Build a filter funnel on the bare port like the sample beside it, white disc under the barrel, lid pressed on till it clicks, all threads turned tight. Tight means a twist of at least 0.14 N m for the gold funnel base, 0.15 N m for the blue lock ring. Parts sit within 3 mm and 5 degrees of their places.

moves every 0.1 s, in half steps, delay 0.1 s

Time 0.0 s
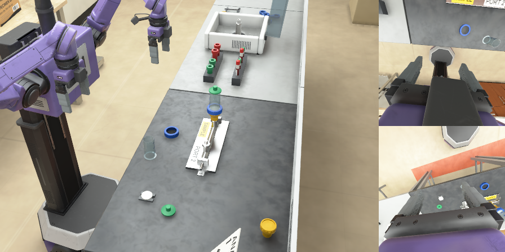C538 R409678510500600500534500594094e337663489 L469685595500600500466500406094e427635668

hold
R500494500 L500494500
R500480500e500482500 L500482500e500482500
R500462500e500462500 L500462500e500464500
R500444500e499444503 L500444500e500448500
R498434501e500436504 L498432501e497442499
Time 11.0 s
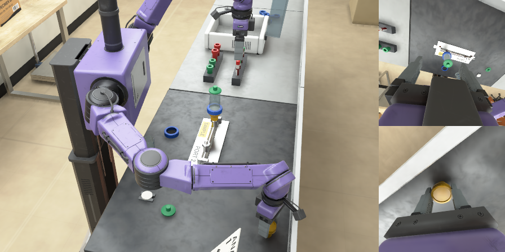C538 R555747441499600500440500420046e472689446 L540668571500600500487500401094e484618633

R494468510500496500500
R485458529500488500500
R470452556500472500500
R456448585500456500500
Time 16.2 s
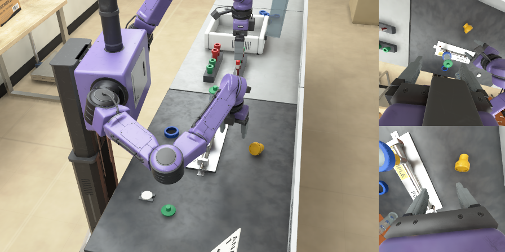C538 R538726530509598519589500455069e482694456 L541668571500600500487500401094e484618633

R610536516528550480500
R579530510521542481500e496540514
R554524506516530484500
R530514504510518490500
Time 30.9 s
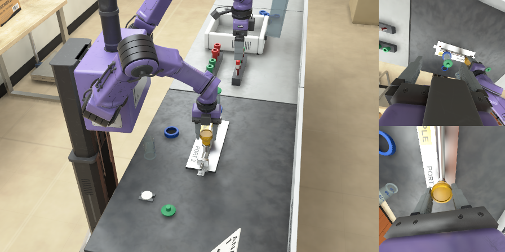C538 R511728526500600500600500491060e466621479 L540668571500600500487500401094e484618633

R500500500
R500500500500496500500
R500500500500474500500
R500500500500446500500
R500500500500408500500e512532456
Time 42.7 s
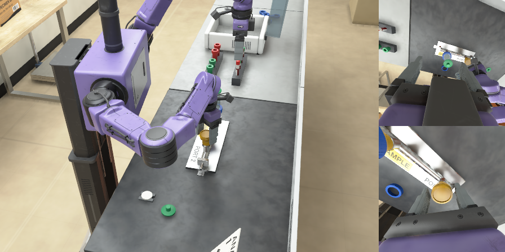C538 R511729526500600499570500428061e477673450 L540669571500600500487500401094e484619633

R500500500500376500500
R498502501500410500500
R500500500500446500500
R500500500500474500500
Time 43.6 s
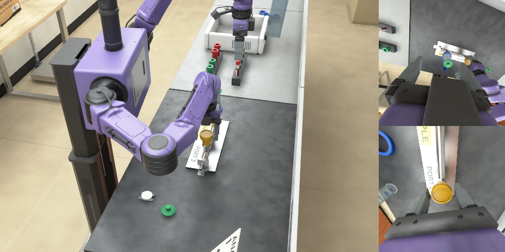C538 R511729526500600499600500491061e478679450 L540668571500600500487500401094e484618634

hold
hold
hold
R500500500500512500496
R500500500500534500500
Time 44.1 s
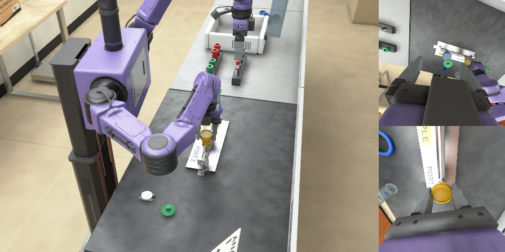C538 R511729526500600499600500491046e478679450 L540668571500600500487500401094e484618634

R500500500500568500500e500488500
R500500500500604500500
R500500500500630500500
R500500500500644500500e498464501
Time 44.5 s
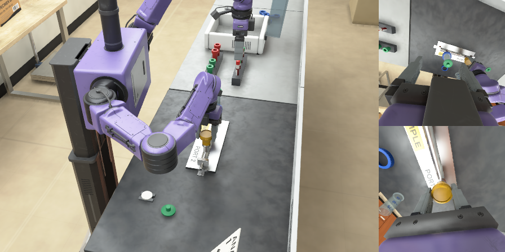C538 R511729526500600499593500463046e478677450 L540668571500600500487500401094e484618634

R500500500500650500500
R500500500500652500500
R500500500500654500500e496458505
R500500500500654500500
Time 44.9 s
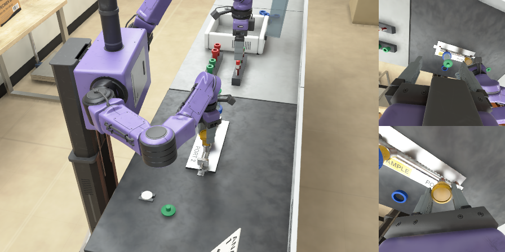C538 R511729526500600500539500408046e477671450 L540668571500600500487500401094e484618633

R500500500500654500500e495460507
R500500500498654501500e497462506
R500500500498654501500
R500500500498654501500e496460509
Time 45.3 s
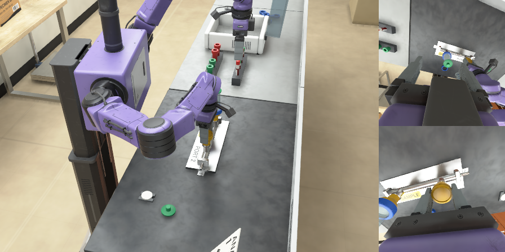C538 R511729526500600500459500409046e476665451 L540668571500600500487500401094e484618633

R500500500498654501500
R500500500498654501500e495458512
R500500500498654501500
R500500500498654501500e494456515
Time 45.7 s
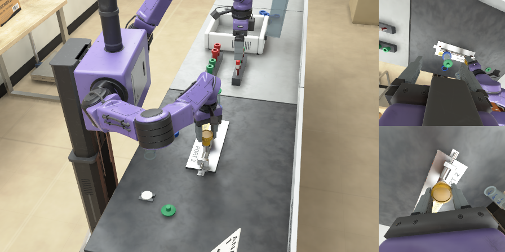C538 R511729526500600501405500469046e475658452 L540668571500600500487500401094e484618633

R500500500498654501500
R500500500500654500500e492454518
R500500500500654500500
R500500500500654500500e490452524
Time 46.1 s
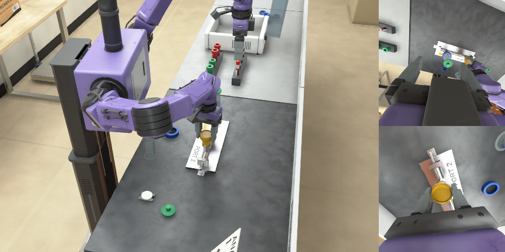C538 R511729526500600501413500550046e474651454 L540668571500600500487500401094e484618633

R500500500500652500500
R500500500500652500500e489448529
R500500500500654500500
R500500500500654500500e488444539
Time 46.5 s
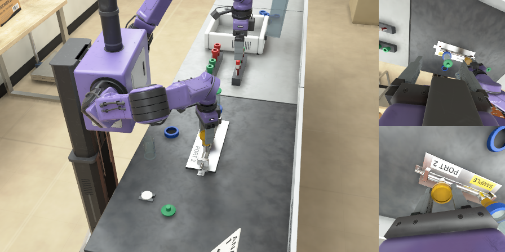C538 R511729526500600501478500598046e473643458 L540668571500600500487500401094e484618633

R500500500500654500500
R500500500500654500500e484444548
R500500500500650500500
R500500500500642500500e482448554
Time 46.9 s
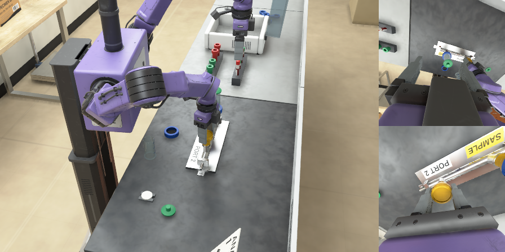C538 R511729526500600500557499582046e471633465 L540668571500600500487500401094e484618633

R500500500500628500500
R500500500498610501500e485460550
R500500500498590501500
R500500500498570501500
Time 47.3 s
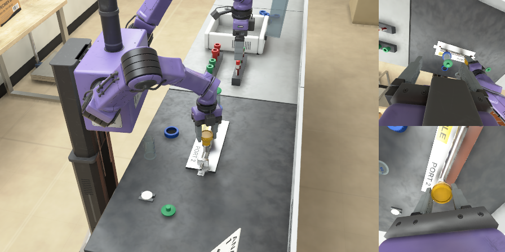C538 R511729526500600500597500524046e468626473 L540668571500600500487500401094e484618633

R500500500498548501500
R502500499500528500505
hold
hold
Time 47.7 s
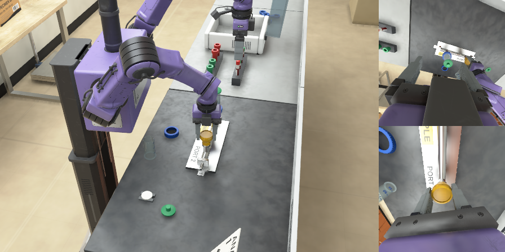C538 R511729526500600500600500494047e466622478 L540668571500600500487500401094e484618633

hold
hold
hold
hold
R500500500499528498500e487472546
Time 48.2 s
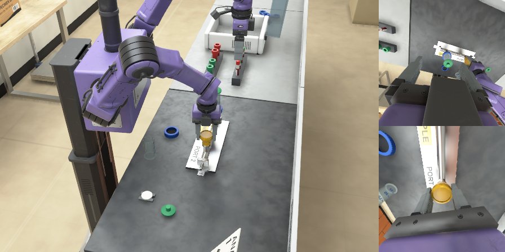C538 R511729526500600500600500492046e466622478 L540668571500600500487500401094e484618633

R500500500499552498500e477458577
R500498500499552498500
hold
hold
